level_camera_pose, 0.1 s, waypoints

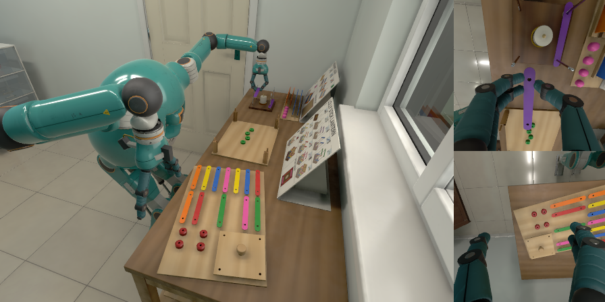R -151 415 429, 0 100 0, 32 0 95, 126, tips 0 -75 146, 12 74 147, -12 74 147. L 204 523 1419, 0 100 -1, 96 -1 -29, 13, tips 0 15 146, 12 -15 146, -12 -15 147. Base. Camera 666, 2 57 82, 100 -3 0
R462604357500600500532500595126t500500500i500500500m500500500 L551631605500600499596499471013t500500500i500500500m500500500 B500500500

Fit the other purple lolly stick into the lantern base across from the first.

L552631612501600499596499472000t500492497i500507498m500507498
